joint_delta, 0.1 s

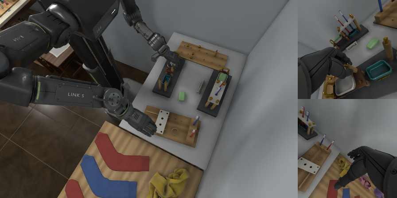R joints -30 128 2 125 46 -28 89, 470 -321 336, 0 0 -100, 100 0 0, 81, tips 13 -10 103, 18 89 104, 3 90 105, -11 90 102, -24 88 86. L joints -5 11 -31 114 -20 -77 44, 415 103 125, 2 2 -100, -98 -18 -2, 9, tips 12 -28 104, 20 -49 105, 5 -50 105, -8 -36 47, -18 -35 43. Torso joints 923. Base. Camera 613 -443 978, -25 32 -92, 88 46 -8

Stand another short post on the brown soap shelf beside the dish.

L499500500490499510504491t500489496i499505498m500506497r500500500l500500500 B500500500
